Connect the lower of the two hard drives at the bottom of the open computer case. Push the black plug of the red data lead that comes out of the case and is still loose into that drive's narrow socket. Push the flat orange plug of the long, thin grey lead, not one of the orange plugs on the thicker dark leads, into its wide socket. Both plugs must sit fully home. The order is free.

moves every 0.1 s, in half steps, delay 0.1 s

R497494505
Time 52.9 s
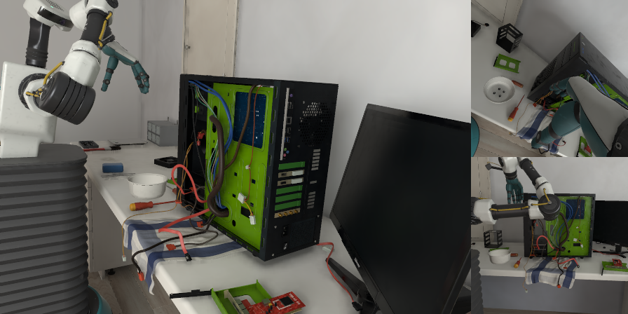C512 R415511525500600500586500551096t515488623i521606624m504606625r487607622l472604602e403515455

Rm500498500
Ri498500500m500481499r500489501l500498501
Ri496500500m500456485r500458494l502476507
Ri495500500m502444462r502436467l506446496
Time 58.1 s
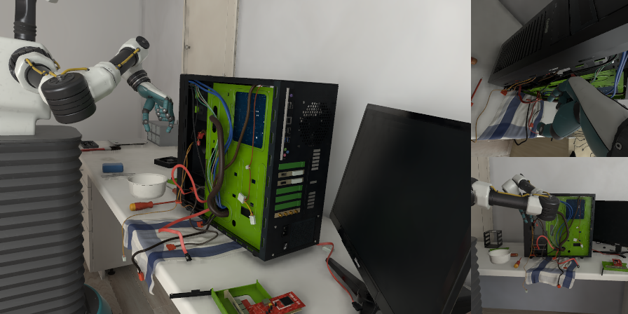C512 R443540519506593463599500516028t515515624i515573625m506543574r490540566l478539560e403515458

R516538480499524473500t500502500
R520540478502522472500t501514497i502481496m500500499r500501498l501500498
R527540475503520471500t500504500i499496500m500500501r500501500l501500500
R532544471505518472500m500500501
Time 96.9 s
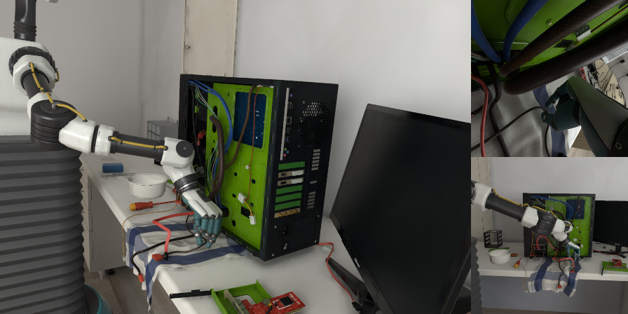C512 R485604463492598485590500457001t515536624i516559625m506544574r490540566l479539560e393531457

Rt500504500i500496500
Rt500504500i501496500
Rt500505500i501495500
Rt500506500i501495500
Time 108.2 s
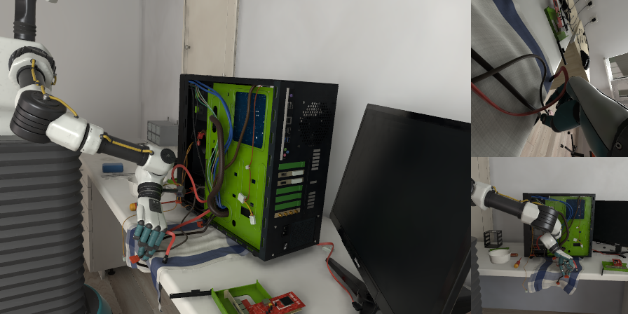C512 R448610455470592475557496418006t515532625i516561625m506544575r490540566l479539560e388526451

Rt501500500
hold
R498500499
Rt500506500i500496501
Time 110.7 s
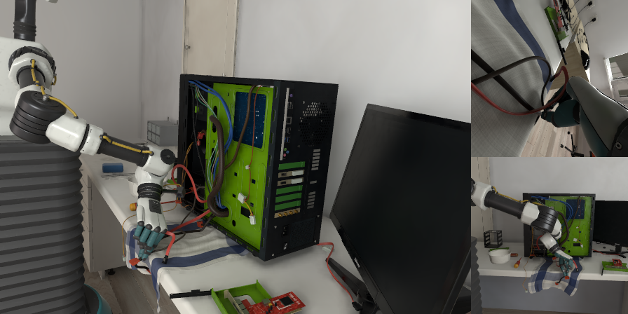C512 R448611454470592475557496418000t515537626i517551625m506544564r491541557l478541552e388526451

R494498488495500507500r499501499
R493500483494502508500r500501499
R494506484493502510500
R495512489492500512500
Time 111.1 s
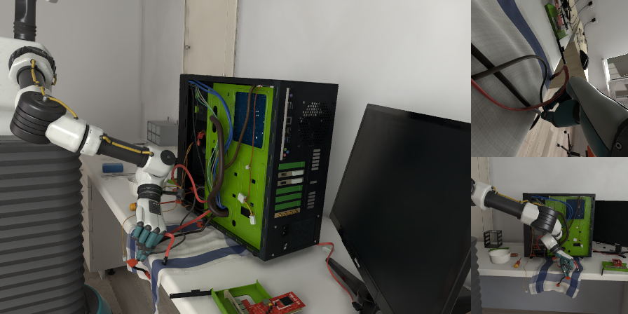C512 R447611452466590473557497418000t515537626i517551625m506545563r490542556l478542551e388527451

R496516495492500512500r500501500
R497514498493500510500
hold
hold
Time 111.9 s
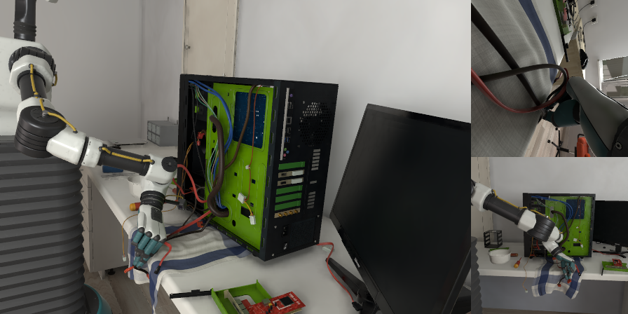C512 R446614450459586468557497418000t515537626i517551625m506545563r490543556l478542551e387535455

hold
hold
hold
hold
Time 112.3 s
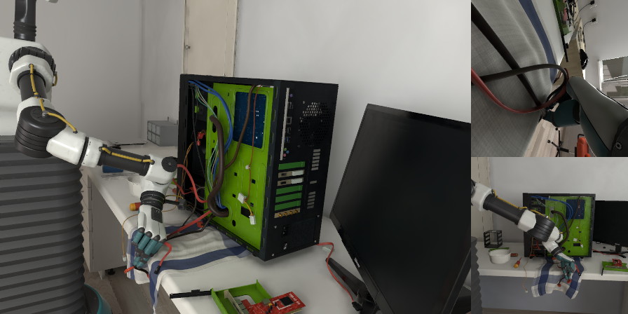C512 R446614450459586468557497418000t515537626i517551625m506545563r490543556l478542551e387535455

hold
hold
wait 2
R497494501
R497490501
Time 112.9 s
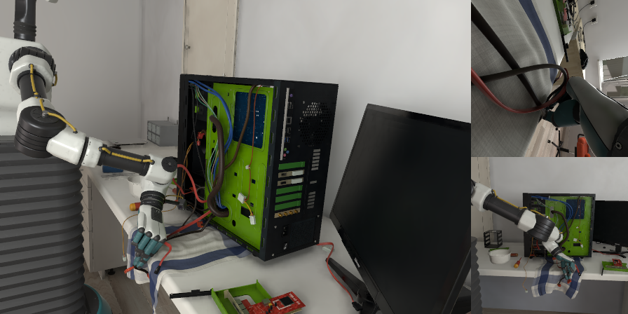C512 R446614450459586468557497418000t515537626i517551625m506545563r490543556l478542551e387536455

R497486498
R497482498
R497480498497500501500
R497480498
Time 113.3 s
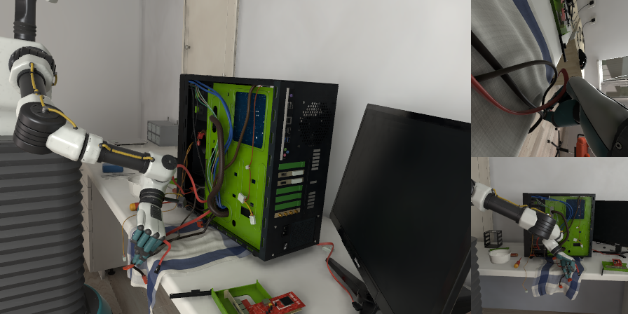C512 R446612449459586468557497418000t515537626i517551625m506545563r490543556l478542551e387533454

R499484497498500503500
R499486497
hold
hold
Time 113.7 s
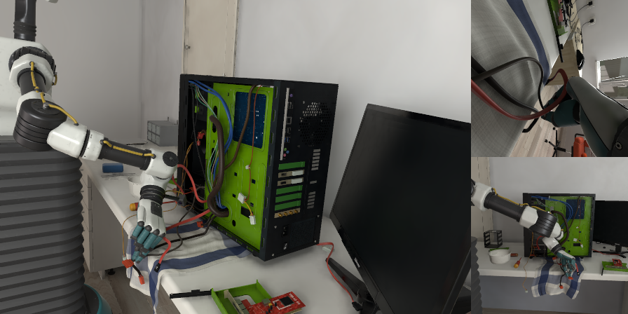C512 R445610449458585467557497418000t515537626i517551625m506545563r490543556l478542551e388531453

R499496502
hold
hold
hold
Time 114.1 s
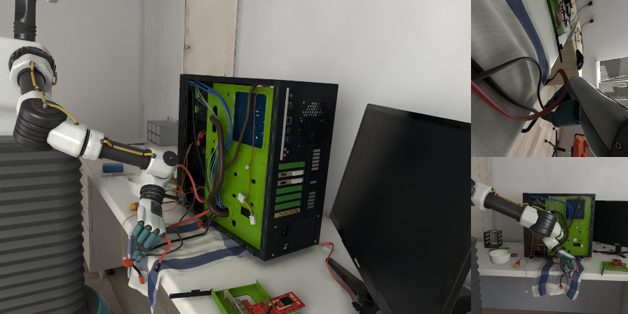C512 R445609449458585467557497418000t515537626i517551625m506545563r490543556l478542551e388531453

hold
hold
hold
hold
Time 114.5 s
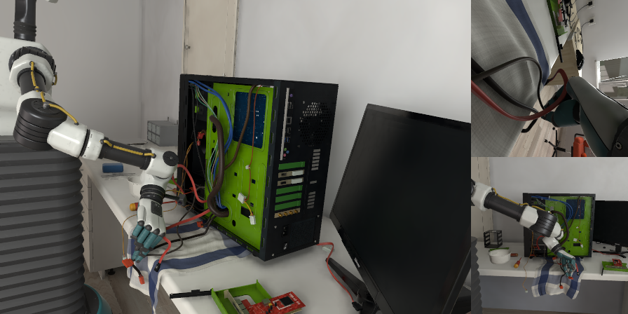C512 R445609449458585467557497418000t515537626i517551625m506545563r490543556l478542551e388531453

hold
hold
hold
hold
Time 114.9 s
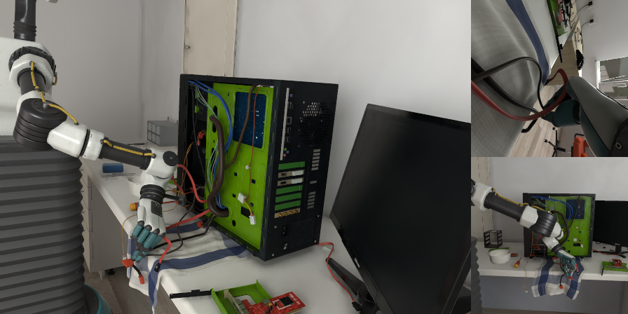C512 R445609449458585467557497418000t515537626i517551625m506545563r490543556l478542551e388531453

R498490499501504498500
R497482498502508497500
R495472494503516495500
R492468494505520496500
R487464501506526495500
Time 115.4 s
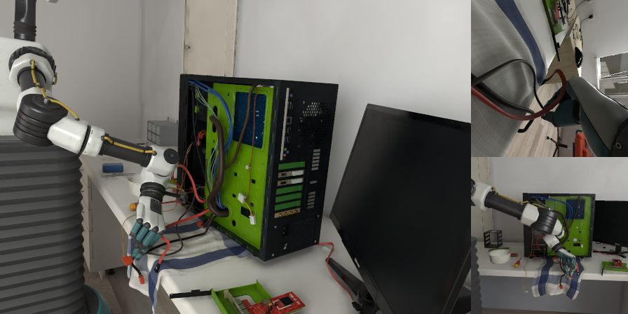C512 R445607448458586470553497415000t515537626i517551625m506545563r490543556l478542551e389527452

R483464510507532493500
R481468521507534493500
R479476527506536495500
R478482531508536496500
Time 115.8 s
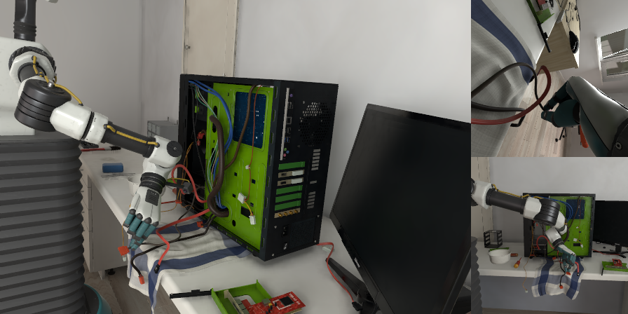C512 R443601450457589483535499406000t515537626i517551625m506545563r490543556l478542551e391519451

R480486532508536496500
R482488529507536497500
R483488527507536497500
R486488524508534498500
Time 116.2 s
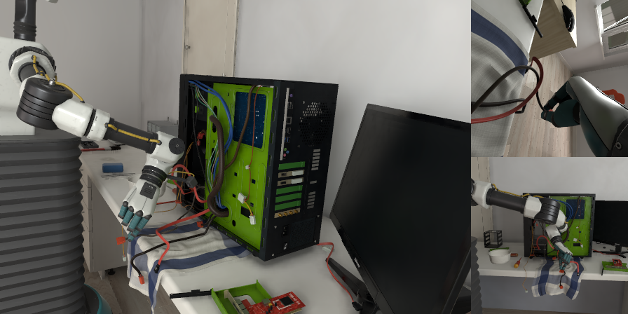C512 R439599457458591498511502401000t515537626i517551625m506545563r490543556l478542551e392519451

R490486522508534498500
R491488520509536501500
R491490520509536501500
R492490522510536502500
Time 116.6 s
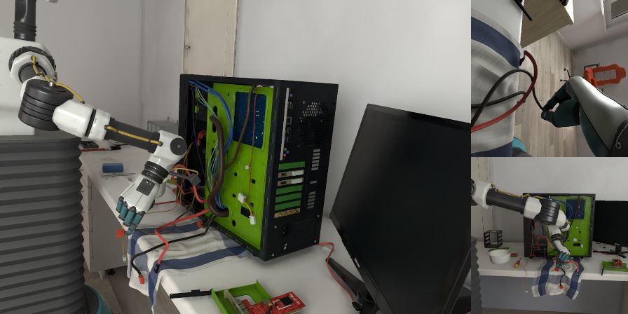C512 R437597461460591512487508401000t515537626i517551625m506545563r490543556l478542551e392520452

R492490522510534502500
R493492524510534502500
R493494524510534502500
R493496527512534504500
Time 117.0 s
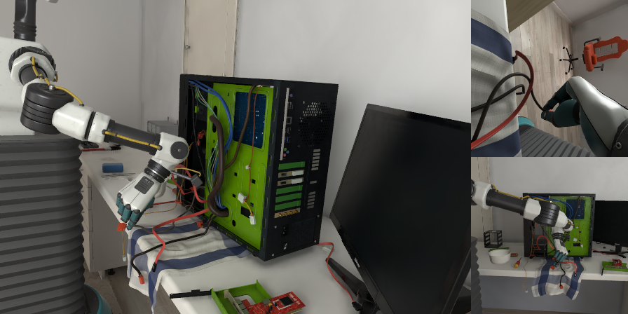C512 R436596466463589528464514408000t515537626i517551625m506545563r490543556l478542551e393521452

R495496525514534505500
R495496525514534505500
R495494525514534505500
R495496528514532505500
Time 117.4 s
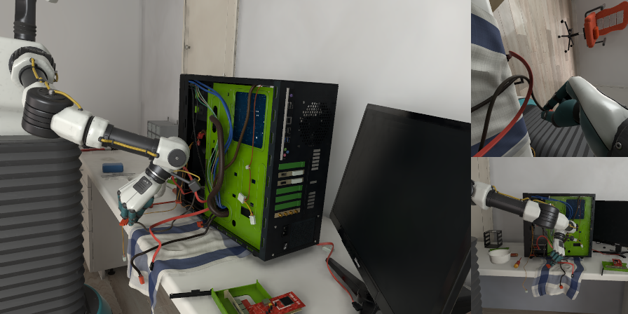C512 R436596472469585543443520420000t515537626i517551625m506545563r490543556l478542551e392524453

R495496528513532506500
R496496524511526505500
R497496515509520504500
R497496508
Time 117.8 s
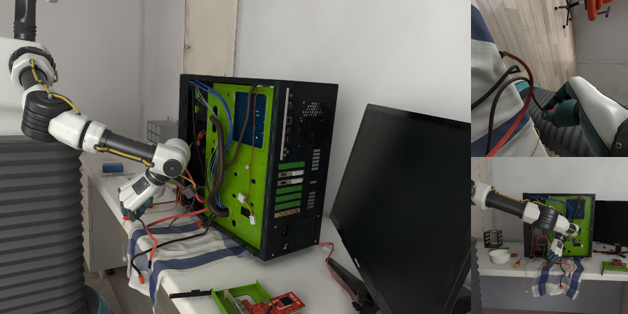C512 R435595477476580556427524435000t515537626i517551625m506545563r490543556l478542551e392526453

hold
hold
R499496502500500500500
hold
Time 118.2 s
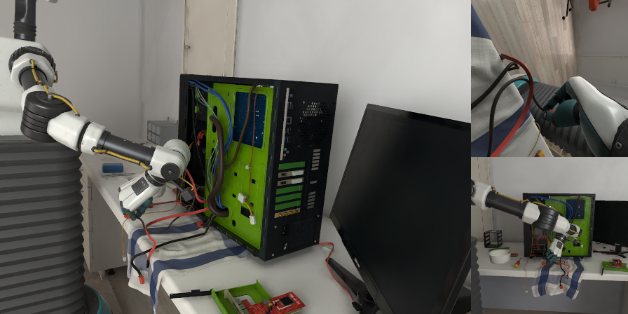C512 R435595478478578559424525439000t515537626i517551625m506545563r490543556l478542551e391526453

hold
R496496502
hold
hold
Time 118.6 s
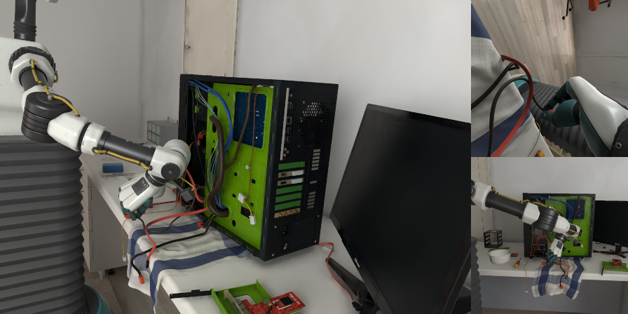C512 R436595478478578559424524439000t515537626i517551625m506545563r490543556l478542551e392526453

hold
hold
hold
R497496505502506501500
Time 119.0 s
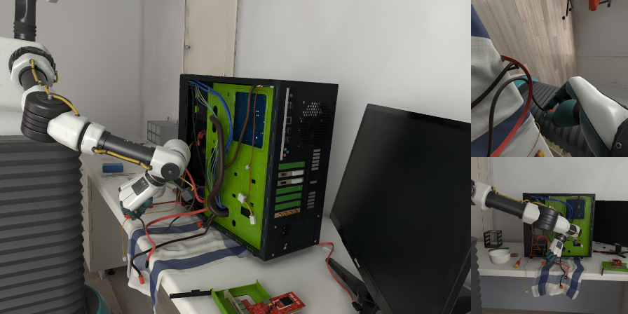C512 R435595478478578559424524439000t515537626i517551625m506545563r490543556l478542551e391526453

R498496510505514503500
R497496518508522506500
R496496524511528505500
R497494525513532506500
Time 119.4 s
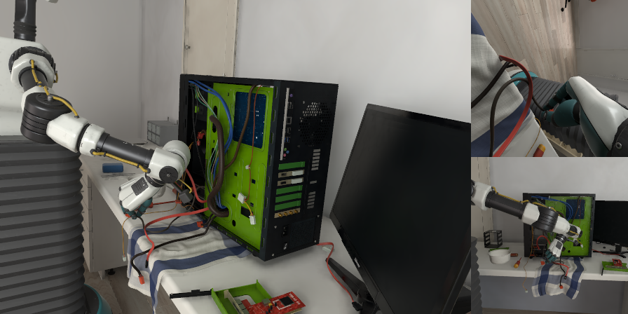C512 R436595480481576563419524447000t515537626i517551625m506545563r490543556l478542551e391527453

R497494525512534508500
R498494523512534508500
R497494525512534508500
R498494523512532508500
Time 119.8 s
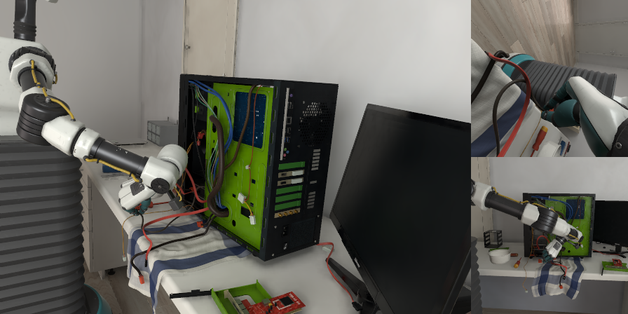C512 R436595485493570571408523468000t515537626i517551625m506545563r490543556l478542551e389528453

R500494524510532510500
R502494526510532510500
R502494526510534510500
R503494527510534510500
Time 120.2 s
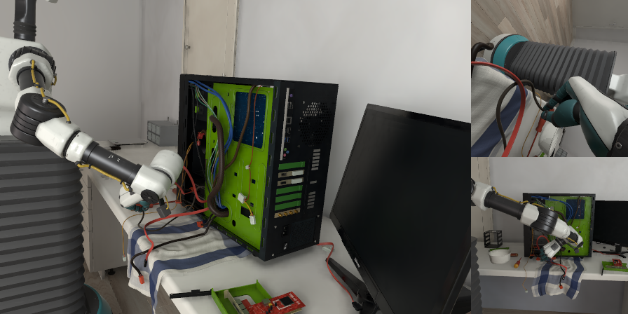C512 R437594490505564576402519490000t515537626i517551625m506545563r490543556l478542551e387528451

R503496527510534510500
R507498529512532508500
R507498529512532508500
R507498532512532508500
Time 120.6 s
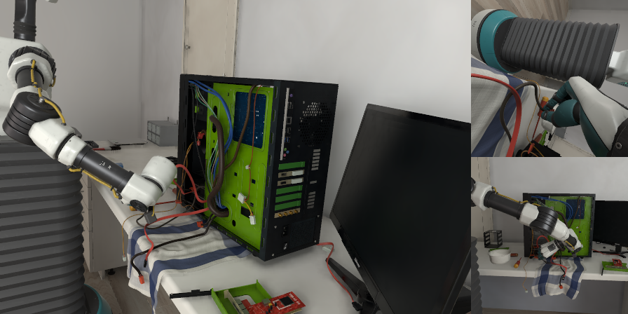C512 R439594495518560578402512514000t515537626i517551625m506545563r490543556l478542551e385528450

R509498533512534508500
R512500532512532508500
R513500534514532507500
R516500533515532506500
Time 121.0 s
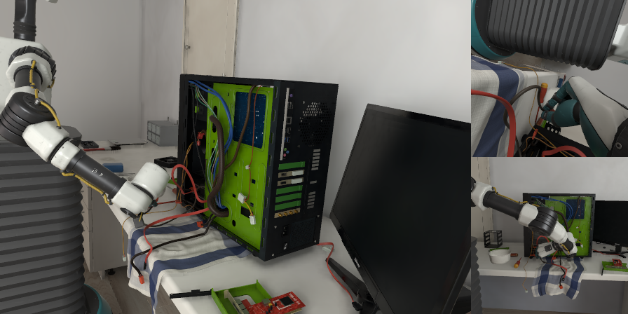C512 R442594501532556577407505536000t515537626i517551625m506545563r490543556l478542551e382528449

R516498533515532506500
R519498533515532506500
R519498533515532506500
R518498530514528505500
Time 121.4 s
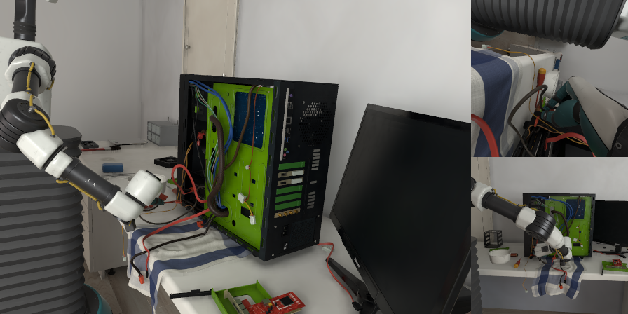C512 R446594508546549574417496555000t515537626i517551625m506545563r490543556l478542551e378532449

R515498525511524505500
R512498518508518503500
R506498512506512502500
R503498507504506501500
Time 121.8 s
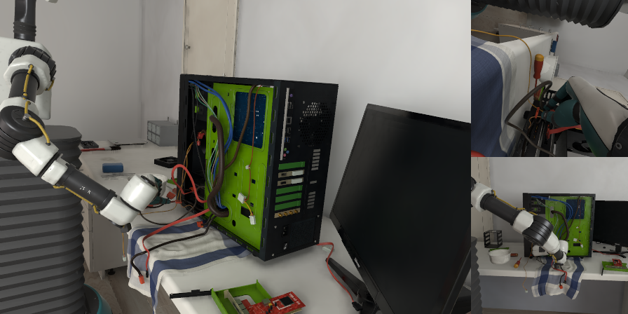C512 R450595512556546569427488568000t515537626i517551625m506545563r490543556l478542551e375536450

hold
R499496502
hold
R499496502
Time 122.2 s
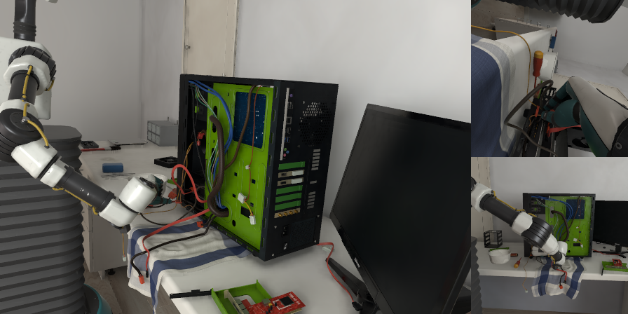C512 R450595513558544568429486569000t515537626i517551625m506545563r490543556l478542551e374538450

R499498502
R502502501499502502500
R504508501499502504500
R507512500498502506500
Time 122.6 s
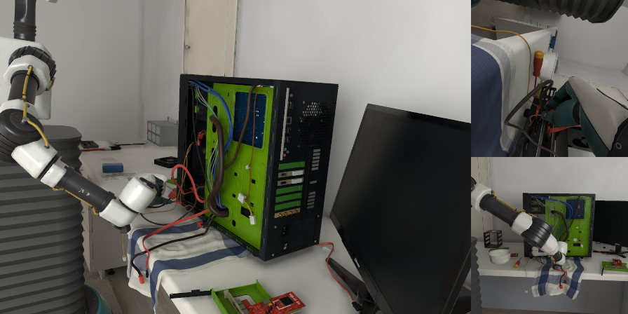C512 R450595513558545568429486569000t515537626i517551625m506545563r490543556l478542551e374538450

R509514501499502509500
R509516501498502510500
R509516501498502510500
R509516501497502508500
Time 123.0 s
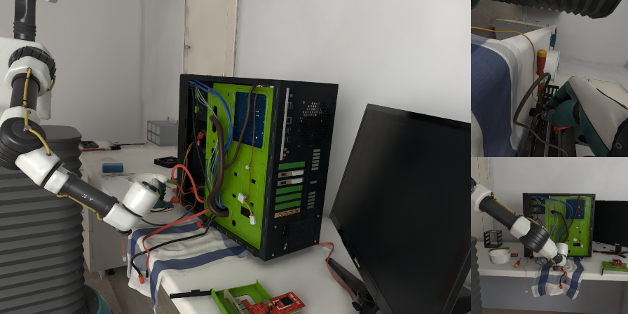C512 R452599513556548567431483570000t515537626i517551625m506545563r490543556l478542551e374544454

R509514501497504508500
R506512502498502506500
R503506499499502504500
hold
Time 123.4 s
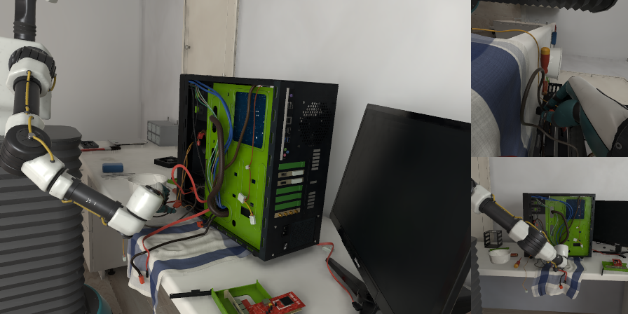C512 R454602512555552565433480572000t515537626i517551625m506545563r490543556l478542551e376548458

R499498502
hold
hold
hold
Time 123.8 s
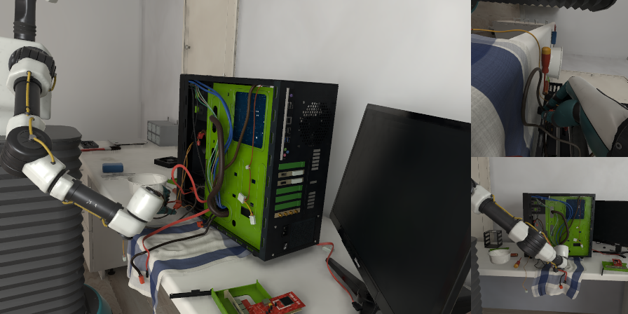C512 R454603512555553565434480572000t515537626i517551625m506545563r490543556l478542551e376549458

hold
Rt501515496i501490497
Rt501513497i501492498m500500501r500500501l500499501
Rt501512497i501493498m500499502r500499502l501499502
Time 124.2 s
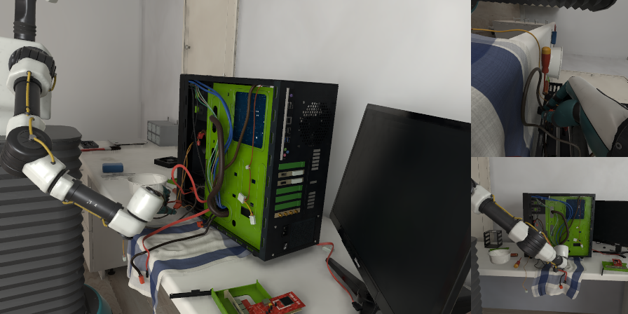C512 R454603512555553565434480572000t514537626i517552626m506545563r490543556l478542551e376549458

Rt501510498i501493498m500499503r500499503l501499503
Rm500499504r500499503l501499503
Rt501509498i501494498m500500504r500499503l500499503
Rt501508498m500500504r500499503
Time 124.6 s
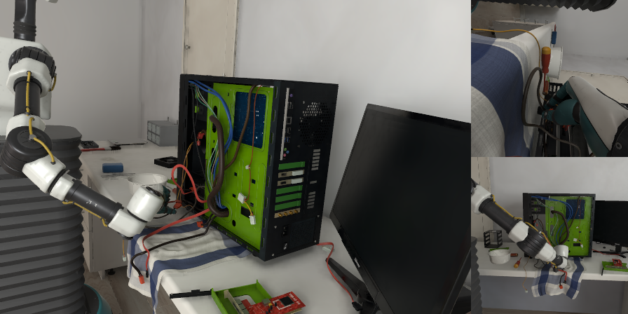C512 R454603512555553565434480572000t514538626i516553626m506544567r490542559l479540554e376549458

Rl500499502
Rm500500502r500499502
Rm500500502l501500501
Rt501508498l501500501
Ri500495499r500500501
Rl500500501
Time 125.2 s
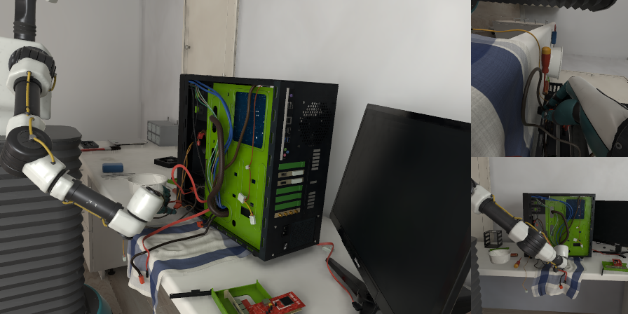C512 R454603512555553565434480572000t514538626i517552626m506544571r490540563l479540557e376549458

R497498501498500499500t501512496i501491497
R493498500498502496500t502514495i502487495m500500497r500501498l500501498
R490500498498502492500t502514495i502486495r500500497
R488502496498504492500m500500497
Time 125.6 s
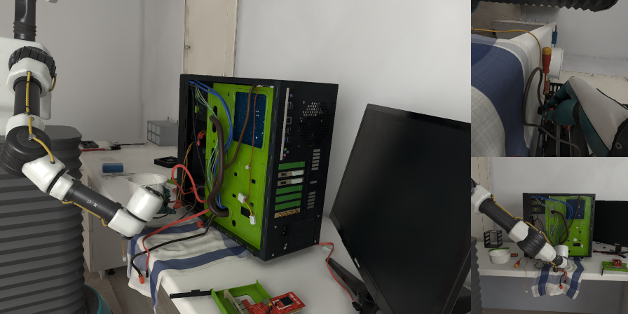C512 R454603512556553564434481573000t514539626i516553626m506544571r490541563l479540557e375548457

R487502498498504492500m500500497r500500497l500501498
R487502498498506492500m500500497l500501498
R487504498499504487500m500500497r500501497l500501498
R487504498499504487500m500500497r500501497l500501498
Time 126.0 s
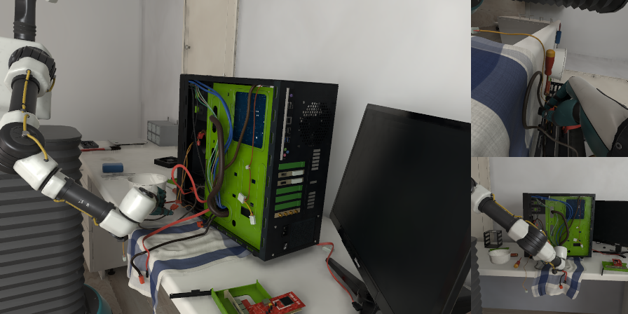C512 R452604511560550562435485575000t514539626i516553626m506544567r490541559l478541554e372546455

R487506498500506486500l500501498
R488506499503506485500m500501498r499501498
R490510498504506483500l500500499
R491510499505504482500r499501499
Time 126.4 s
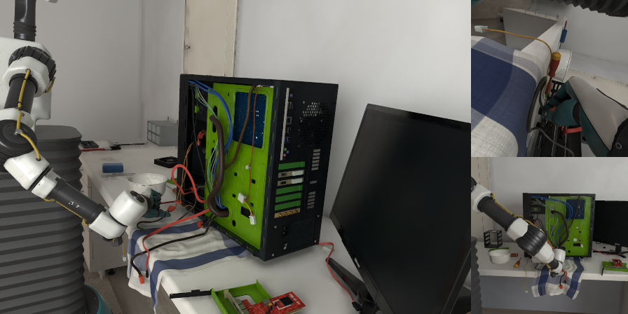C512 R450605511567544560437491577000t514539626i516553626m506544564r490542557l478542552e368545453

R491510499504504483500
R494508501505504486500
R496506502504504488500
R496502502504502491500
